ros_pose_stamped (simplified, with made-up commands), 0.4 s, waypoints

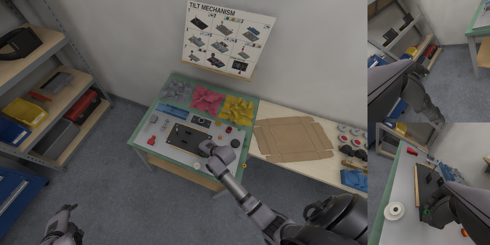R 390 -300 798, -1 0 -100, 100 0 -1, 9, tips 15 35 124, 21 59 126, 5 59 125, -12 42 56, -28 39 51. L 456 339 889, 0 0 -100, -100 0 0, 96, tips 15 12 123, 26 -105 124, 5 -106 125, -16 -106 122, -40 -102 103. Base. Head -36 60. Camera 214 -39 1668, 41 -29 -87, -58 -81 0
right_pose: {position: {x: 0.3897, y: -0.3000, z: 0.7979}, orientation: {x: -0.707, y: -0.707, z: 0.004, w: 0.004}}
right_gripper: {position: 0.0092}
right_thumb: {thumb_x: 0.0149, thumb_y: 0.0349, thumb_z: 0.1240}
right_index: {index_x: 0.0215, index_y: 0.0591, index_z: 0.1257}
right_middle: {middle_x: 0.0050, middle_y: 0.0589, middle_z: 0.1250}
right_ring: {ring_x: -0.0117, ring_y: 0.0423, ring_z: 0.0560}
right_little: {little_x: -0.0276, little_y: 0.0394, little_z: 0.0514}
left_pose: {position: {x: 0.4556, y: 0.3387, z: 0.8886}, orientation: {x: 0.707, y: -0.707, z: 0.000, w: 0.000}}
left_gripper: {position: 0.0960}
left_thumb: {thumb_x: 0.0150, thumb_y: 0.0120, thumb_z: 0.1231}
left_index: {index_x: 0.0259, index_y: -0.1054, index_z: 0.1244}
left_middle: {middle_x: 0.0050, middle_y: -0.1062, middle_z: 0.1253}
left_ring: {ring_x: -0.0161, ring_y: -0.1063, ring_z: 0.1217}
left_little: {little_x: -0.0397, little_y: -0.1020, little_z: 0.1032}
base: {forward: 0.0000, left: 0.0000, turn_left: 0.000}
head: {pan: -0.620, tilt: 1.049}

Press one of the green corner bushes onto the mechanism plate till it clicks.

right_pose: {position: {x: 0.3898, y: -0.3005, z: 0.7952}, orientation: {x: -0.707, y: -0.707, z: 0.004, w: 0.004}}
right_gripper: {position: 0.0000}
right_thumb: {thumb_x: 0.0166, thumb_y: 0.0470, thumb_z: 0.1203}
right_index: {index_x: 0.0205, index_y: 0.0518, index_z: 0.1232}
right_middle: {middle_x: 0.0050, middle_y: 0.0539, middle_z: 0.1230}
right_ring: {ring_x: -0.0115, ring_y: 0.0419, ring_z: 0.0560}
right_little: {little_x: -0.0272, little_y: 0.0388, little_z: 0.0516}
left_pose: {position: {x: 0.4557, y: 0.3386, z: 0.8886}, orientation: {x: 0.707, y: -0.707, z: 0.000, w: 0.000}}
base: {forward: -0.0001, left: -0.0001, turn_left: 0.000}
head: {pan: -0.618, tilt: 1.049}
